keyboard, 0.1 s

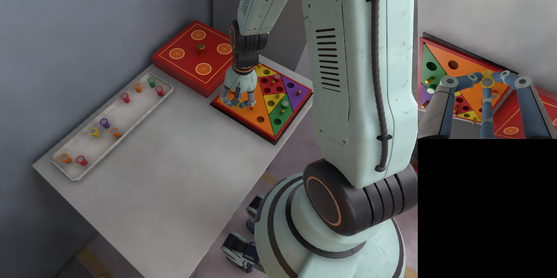R 82 646 482, -1 100 0, -73 -1 69, 19, tips 0 -18 145, 16 9 146, -14 8 145. Base. Camera 1514, -1 88 47, 100 1 0

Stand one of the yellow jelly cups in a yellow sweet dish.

> d23 w7 x15
